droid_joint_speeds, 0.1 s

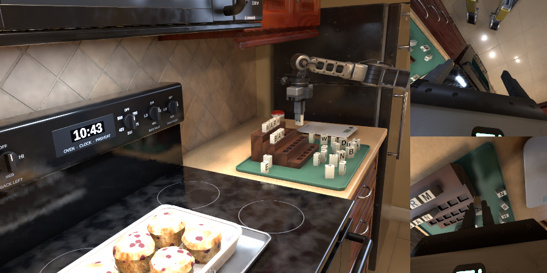R joints 87 90 -74 82 -92 103 52, 340 -583 124, 0 0 -100, -87 -49 0, 15. L joints 127 14 -83 103 -51 96 -86, 280 -12 276, 0 0 -100, 0 100 0, 110. Torso joints 424. Camera 1006 612 470, -22 -93 -29, -97 25 -6

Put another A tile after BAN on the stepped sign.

[-0.09, -0.36, 0.11, -0.10, -0.05, 0.06, -1.98, 1.00, 0.00, 0.00, 0.00, -0.01, 0.00, 0.00, -0.01, 0.00, 0.000]
